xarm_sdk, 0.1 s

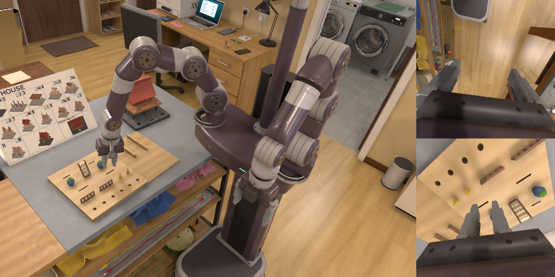R 397 -393 104, 6 -11 -99, 94 -32 9, 26. L 303 204 298, 0 0 -100, 0 100 0, 94. Base. Camera 867 450 1013, -62 -48 -63, -68 73 11
right.set_servo_cartesian([396.5, -393.0, 104.4, 174.5, 4.5, 70.7])
right.set_gripper_position(233)
left.set_servo_cartesian([302.7, 203.7, 297.6, -179.8, 0.2, 180.0])
left.set_gripper_position(850)
base.move(0.0, 0.0, 0.0)

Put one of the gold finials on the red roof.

right.set_servo_cartesian([380.8, -378.1, 97.6, 178.3, 8.3, 67.2])
left.set_servo_cartesian([302.5, 203.7, 297.7, -179.8, 0.3, 179.9])
base.move(0.1, 0.0, 0.0)
